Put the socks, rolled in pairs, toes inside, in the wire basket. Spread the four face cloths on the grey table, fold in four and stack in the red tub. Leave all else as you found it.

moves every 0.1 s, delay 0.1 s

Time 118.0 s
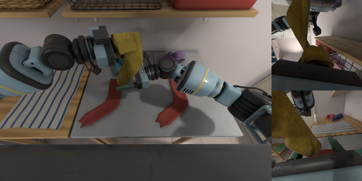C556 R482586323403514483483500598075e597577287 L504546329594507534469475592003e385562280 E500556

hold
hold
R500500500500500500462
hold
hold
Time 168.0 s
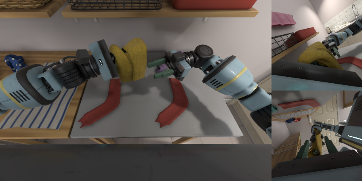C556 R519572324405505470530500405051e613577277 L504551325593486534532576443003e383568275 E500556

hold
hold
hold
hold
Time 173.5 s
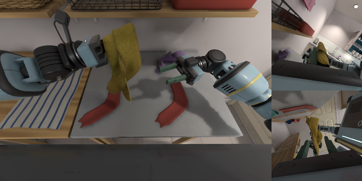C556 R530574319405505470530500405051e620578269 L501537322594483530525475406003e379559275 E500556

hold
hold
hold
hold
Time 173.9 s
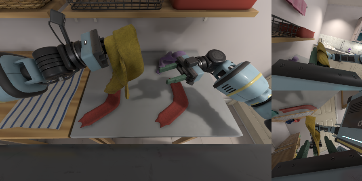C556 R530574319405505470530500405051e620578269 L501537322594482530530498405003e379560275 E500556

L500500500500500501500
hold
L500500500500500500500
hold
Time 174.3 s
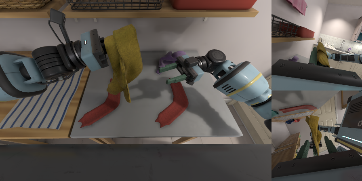C556 R530574319405505470530500405051e620578269 L501537322594483530530498405003e379559275 E500556

hold
hold
hold
hold
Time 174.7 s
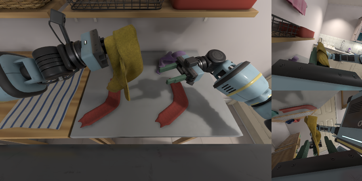C556 R530574319405505470530500405051e620578269 L501537322594482530530498405003e379559275 E500556

hold
hold
hold
hold
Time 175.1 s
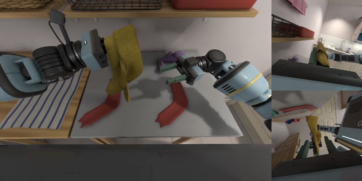C556 R530574319405505470530500405051e620578269 L501537322594482530530498405003e379559275 E500556

hold
hold
hold
hold
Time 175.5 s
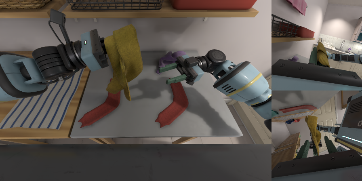C556 R530574319405505470530500405051e620578269 L501537322594482530530498405003e379559275 E500556

hold
hold
R497496500500502500497
R493490499500504500500
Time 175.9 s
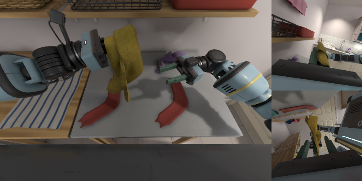C556 R530574319405505470530500405051e620578269 L501537322594482530530498405003e379559275 E500556

R489484497500506500500e508494497
R485480496500508500497e509492497
R482478496500509500500
R480479496501509500500
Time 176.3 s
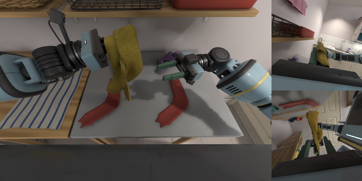C556 R525567318403505478522499402045e623575268 L501537321594482530530498405003e379559275 E500556

R480485496501506500500
R480491496500504500497
R477496497500502500496
R476499497e489500511
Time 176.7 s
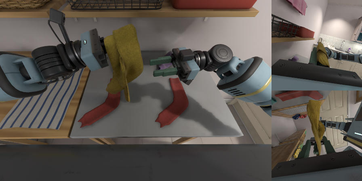C556 R516560316401506488512500401042e623574269 L501537321594482530530498405003e379559275 E500556

R474501496500500501497e488500512
R475501497
R480501497500500500497
R487501498
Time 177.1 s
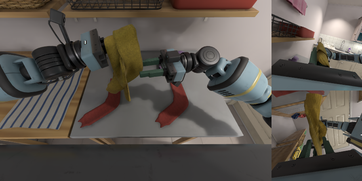C556 R505561315401505488512500401038e618574274 L501537322594482530530498405003e379559275 E500556

R494501499
hold
hold
R500500500500500500497
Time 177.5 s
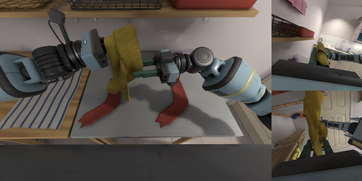C556 R501561315401505488512500401035e616575276 L501537321594482530530498405003e379559275 E500556

hold
R500500500500500500497
hold
R500500500500500500497
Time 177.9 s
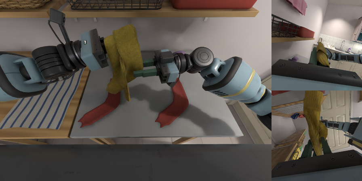C556 R501561315401505488512500401029e616575276 L501537321594482530530498405003e379559275 E500556

hold
R500500500500500500497
hold
R500500500500500500497
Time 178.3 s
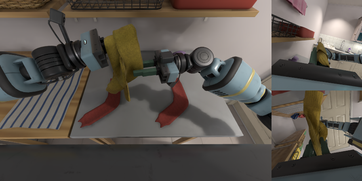C556 R501561315401505488512500401023e616575276 L501537321594482530530498405003e379559275 E500556

hold
R500500500500500500497
hold
R500500500500500500497
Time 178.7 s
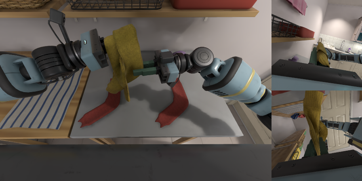C556 R501561315401505488512500401017e616575276 L501537321594482530530498405003e379559275 E500556

hold
R500500500500500500497
hold
R500500500500500500497
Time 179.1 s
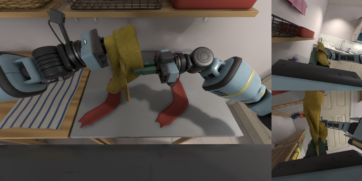C556 R501561315401505488512500401011e616575276 L501537321594482530530498405003e379559275 E500556

hold
R500500500500500500497
hold
hold
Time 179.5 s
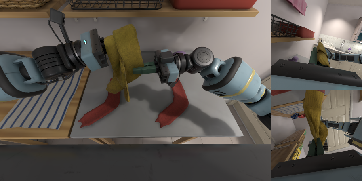C556 R501561315401505488512500401003e616575276 L501537321594482530530498405003e379559275 E500556

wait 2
R501499500500500499508
R502499500500500498500
R503498500500500497500
R504498500500500496500
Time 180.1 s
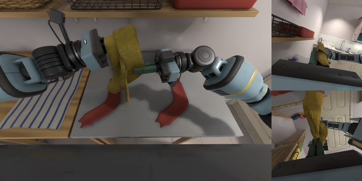C556 R502561315401507488512500401003e616574276 L501537321594482530530498405003e379559275 E500556

R506497500500500495500
R507496500500500494500
R508496499500500493500
R509495498500500492500
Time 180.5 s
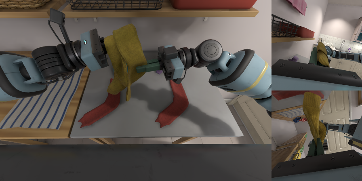C556 R504559315402515488512499401003e618569277 L501537321594482530530498405003e379559275 E500556

R509495499500500491500
R509495499500500491500
R510494499500500491500
R510494499500500491500e505478502
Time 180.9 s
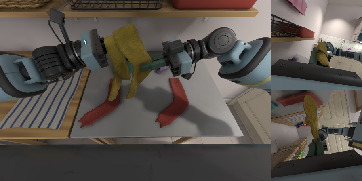C556 R509557314405528488511497401003e621561277 L501537321594482530530498405003e379559275 E500556

R509494498500499491500
R509494498500500491500
R508495498500500492500
R507495498500500493500
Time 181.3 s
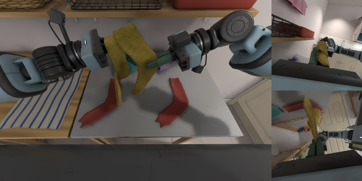C556 R513554313409541488511495401003e624553278 L501537322594482530530498405003e379559275 E500556

R506495498500500494500
R505495497500500495500
R503496497500500496500
R501496496
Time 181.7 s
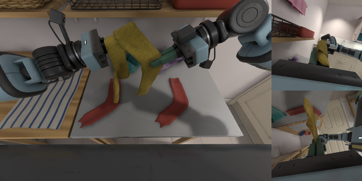C556 R515552312413548488510494401003e624548278 L501537322594482530530498405003e379559275 E500556

R498496492
R497495489500500501500
R495495485
R494496483500500502500
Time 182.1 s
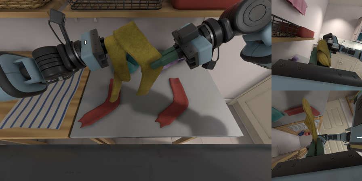C556 R514550308413549488510494401003e625547278 L501537321594482530530498405003e379559275 E500556

R493497483
R494497484e501495499
R495498487500499501500e503495498
R497499491e501498499
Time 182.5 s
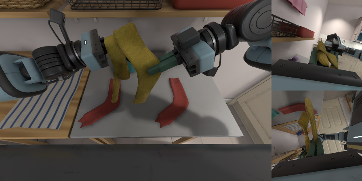C556 R511548301413547488511495401003e626546277 L501537321594482530530498405003e379559275 E500556

R499499496
hold
hold
hold
